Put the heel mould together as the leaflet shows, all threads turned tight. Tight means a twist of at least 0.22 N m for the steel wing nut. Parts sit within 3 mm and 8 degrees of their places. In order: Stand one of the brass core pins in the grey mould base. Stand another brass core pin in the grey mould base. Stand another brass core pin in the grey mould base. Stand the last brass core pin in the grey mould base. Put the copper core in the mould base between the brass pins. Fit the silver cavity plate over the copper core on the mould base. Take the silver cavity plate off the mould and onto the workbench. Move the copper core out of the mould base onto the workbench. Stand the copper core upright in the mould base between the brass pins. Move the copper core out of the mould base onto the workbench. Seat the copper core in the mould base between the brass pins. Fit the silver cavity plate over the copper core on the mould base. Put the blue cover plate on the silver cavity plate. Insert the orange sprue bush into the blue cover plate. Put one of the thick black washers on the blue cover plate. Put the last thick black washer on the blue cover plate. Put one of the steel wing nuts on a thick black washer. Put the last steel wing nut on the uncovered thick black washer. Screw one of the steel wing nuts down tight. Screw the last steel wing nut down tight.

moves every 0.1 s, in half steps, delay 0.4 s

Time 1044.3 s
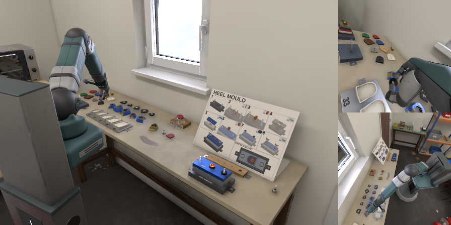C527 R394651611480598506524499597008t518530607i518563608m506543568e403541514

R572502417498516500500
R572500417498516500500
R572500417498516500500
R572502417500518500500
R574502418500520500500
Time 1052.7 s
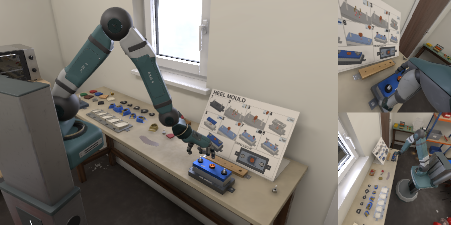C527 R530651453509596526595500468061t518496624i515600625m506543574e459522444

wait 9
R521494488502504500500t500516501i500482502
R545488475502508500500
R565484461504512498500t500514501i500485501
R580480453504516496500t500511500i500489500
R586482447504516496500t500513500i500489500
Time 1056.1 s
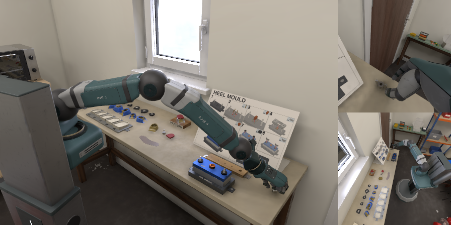C527 R594665417525591532579500438016t516525624i515569625m506543574e486566428

R501528506
R500516502
hold
Rt500504500i500496500
hold
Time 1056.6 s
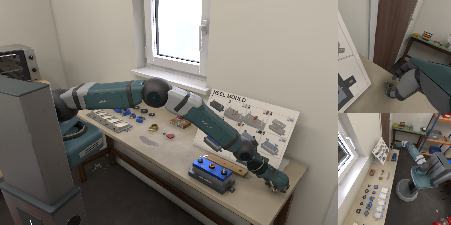C527 R598670423524591533580501440016t516525624i515569625m506543574e488574430

Ri500496500
Rt499504500i500496500
Rt499504500i500496500
R500502500t499504500i500495500
Rt499504500i500495500
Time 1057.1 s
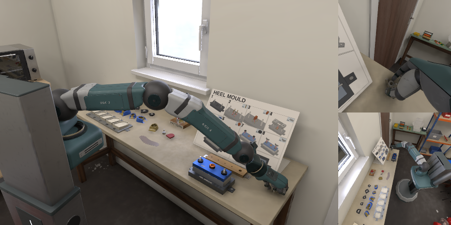C527 R598672423524591533580500440014t516526624i516567625m506543574e488575430

Rt499505500i500497500
Rt499503499i500497499
Rt500507498i501494498m500500497
hold
Rt500508498i501493498m500500497
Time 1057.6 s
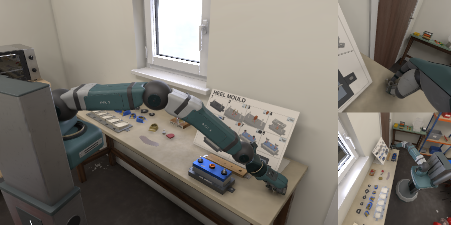C527 R598672423524591533580500440007t516530625i516561626m506543574e488575430

Rm500500497
Rm500500497
Rm500500497
R500500498
R500490500m500500497
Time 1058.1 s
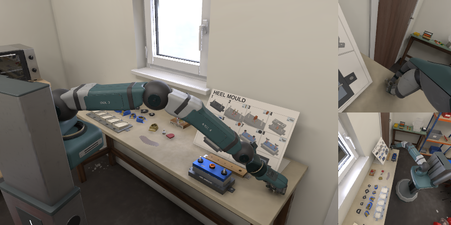C527 R598672423524591533580500440005t516531624i516560625m506544571e488575430

R496476500t500507498i501495498m500500497
R483458504t500505499i500496499
R467448506500498500500m500500501
R453436511
R440428513i501495499
R428434516
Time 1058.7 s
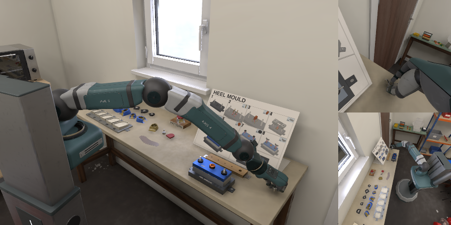C527 R597669423524591533580500440005t515532624i516560625m506544566e488573430

R417450519t501505499
R409472522500498502500t501506498i501494498
R403488521i501493498m500500499
R403496521t501507498i501492498
R407500522500498502500m500501498
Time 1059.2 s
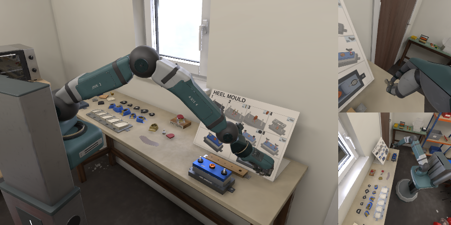C527 R581652426525591533581500441005t515532624i516561626m507544567e480548432

R423504520
R444504514
R471502509i501494498
Rt501505499i500495498m500500501
Rm500499502
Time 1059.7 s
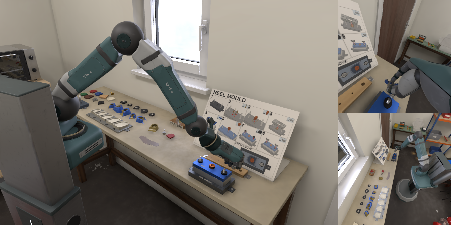C527 R556649431524591533581500442005t515532624i516560626m507544565e468531434

hold
R500502500500500500500i501495499
R500506500
R498510500
R498510500
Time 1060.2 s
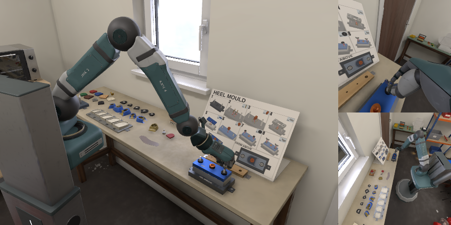C527 R550649433523591533582500442005t515532624i516560625m507544566e465528435

R500508500
hold
hold
hold
R500504500
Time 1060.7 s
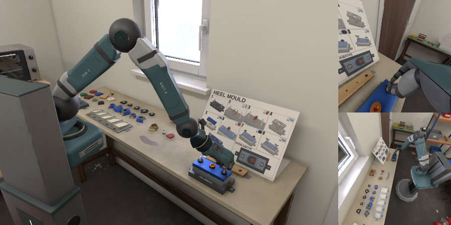C527 R550651433523591533582500442005t515532624i516561626m507544567e466529435

R500510500
R500512500
R500512500t501504499i500496499m500500501
R500508500t500501500i500499500
Rt500499500i500501500m500500499
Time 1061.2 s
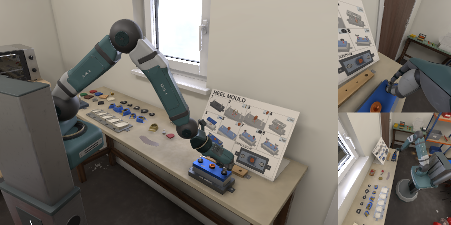C527 R550652433523591533582500442005t515532624i516561626m507544567e467530435

R500502500t500497500i500503500m500500499
Rt500495500i500505500
Rt500492500i499509500m500500502
Rt500495500i499507500m500501504
Rt500498500
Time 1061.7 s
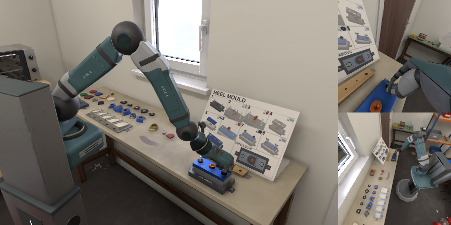C527 R550654433523591533582500442007t515530625i516561626m507544567e468531435

Ri500500499m499501503
hold
Rm500500502
Rm500500502
hold
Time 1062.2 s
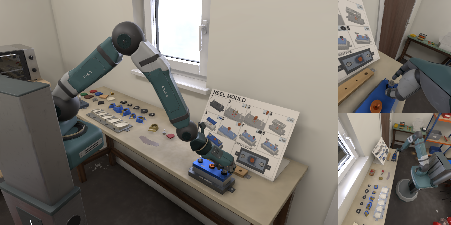C527 R550654433523591533582500442018t515524624i515570626m507544570e468531435

hold
R498480502m500499501
R495462508500498500500
R480464532500494500500m500499501
R467474559500490500500m500500501
R457484578500484500500
R452492589500482500500
R449496593500480500500
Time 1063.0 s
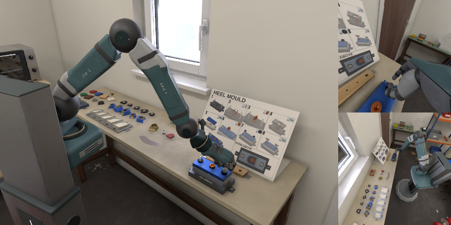C527 R550650433523591533582500443017t515524625i515569625m506544573e466528435

R449500595500480500500
R449500597502480500500
R449500597502478502500
R449500595500478502500
R447500597500476500500
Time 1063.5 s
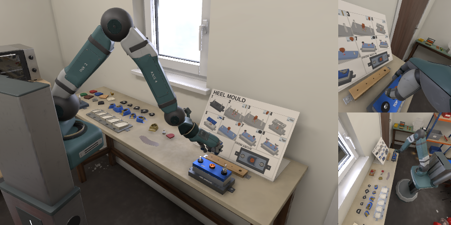C527 R539646451519591536588500453017t515524625i515569625m506544574e459522444

R447500597500476500500
R449500597502476500500
R449506597502476500500
R449512595502476500500
R449522593500476502500
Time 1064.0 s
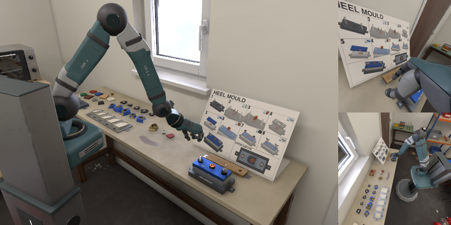C527 R525646476511592539596500472017t515524625i515569625m506544574e454519454

R450532591500476502500
R450542589502478500500
R452548585502478500500
R454550583500478500500
R457550580500480500500
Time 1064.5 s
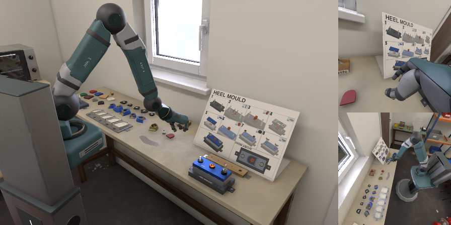C527 R511648501503591540600500494017t515524625i515569625m506544574e451520465

R462540566502484500500
R473528547502488500500
R485514524
hold
R498500502
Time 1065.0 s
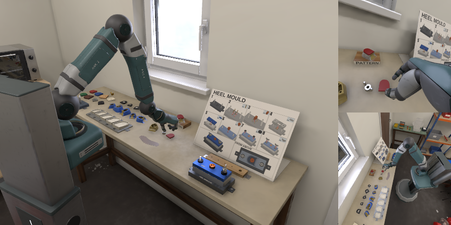C527 R497662525493592539598500517017t515524625i515569625m506544574e454530481

hold
hold
hold
R496502516500496500500
R492506531500494500500
R492514531500494500500
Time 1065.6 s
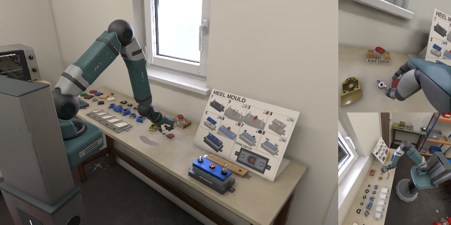C527 R493665532491591540597500523017t515524625i515569625m506544574e454533486

R495522524500496500500
R497528512
R497528506500498500500
R498518502
hold
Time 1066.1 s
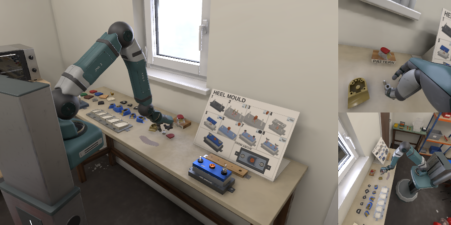C527 R492668537489591539596500526017t515524625i515569625m506544574e453535489

hold
Rt500505500i500496500
hold
Rt500505500
Rt500506500i500496501
Ri500496500
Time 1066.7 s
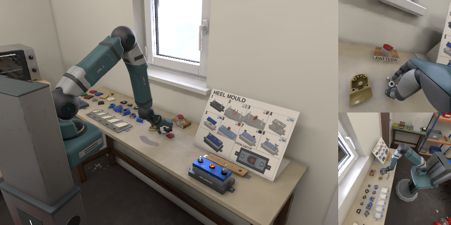C527 R491672538489591539596500527017t515525624i515569625m506544574e455540492

Rt499506500i500495500
Rt499506500i500494500
Rt499507499
Rt499506499i500498500
Rt499507498i501495498m500500499
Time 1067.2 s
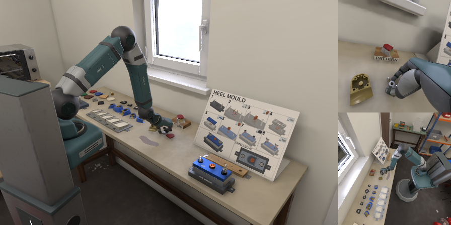C527 R491672538488591539596501527009t516529625i515564626m506544574e455540492

Rt499510497i501493497m500500497
hold
Rt499510497i501492498m500500497
Rm500500497
Rm500500497
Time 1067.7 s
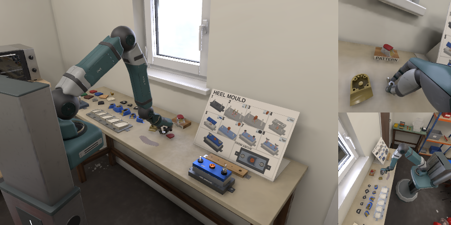C527 R491672538488591539596500527005t516532625i515560626m506544574e455540492

R502500498
R502490498m500500497
R505476494t500508498i501493498m500500497
R506456487500504500500t501506499i501495499
R509440477500506500500
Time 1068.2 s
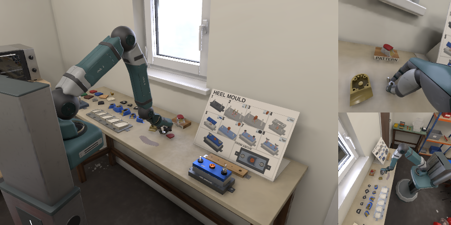C527 R491672538489591539596500527004t516533625i516560626m506544570e455540492

R516426464500508500500i501494498m500500501
R522422450500512500500
R530438433500516500500
R535460417500520500500
R540480410500522500500t500507498
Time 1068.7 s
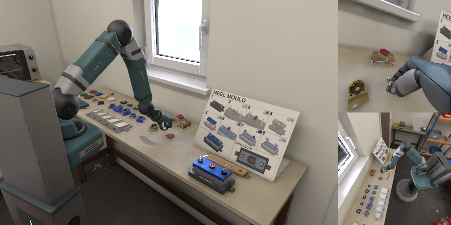C527 R492663536490591539597500525004t516533625i516561626m506544566e452532487

R543494406500524500500t500508498i501493498
R543500404498524500500t501509498i501492498m500500499
R543502402498524500500
R543500402500524500500m500500498
R543500400500526500500
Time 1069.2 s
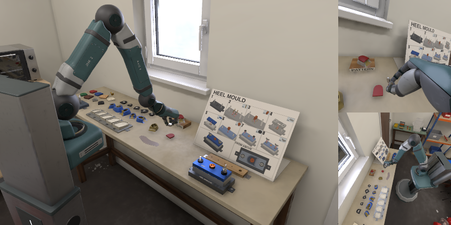C527 R501649517496591541600500509004t516533625i516560626m507544567e448520472

R541502400498526500500
R541502400498524500500
R543500400498524500500
R543500400500524500500
R543500402500524500500
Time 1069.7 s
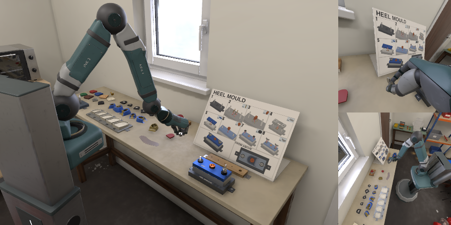C527 R512649491506591541599500486004t516533625i515560626m507544566e452519460

R539502406500522500500
R531502421498518500500
R523500442498512498500
R514498467t500507498i501492498m500500499
R505500489500502500500t500506498i501494498m500500501
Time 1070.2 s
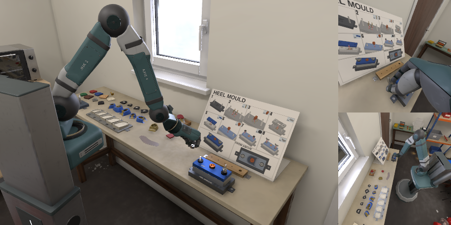C527 R524649466514591538593501463004t516533625i515560626m507544565e456520449

R500500496
Rm500500502
hold
R498500500500500500500
R500504500
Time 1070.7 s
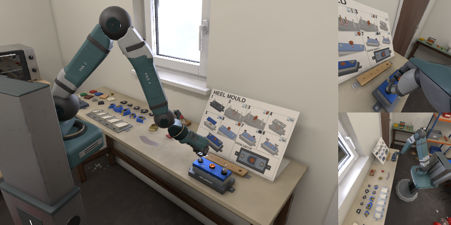C527 R530649453518591536589500454004t516533625i515560626m507544565e458521444

R502508502
R502508504
R500508502
R500506500
hold
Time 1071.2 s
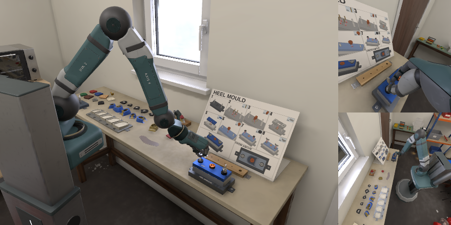C527 R529650453518591536589500454004t516533625i516560626m507544567e458521443

hold
hold
R498504500
R498510500
R500514500
R500512500t501504499i501495499m500500501
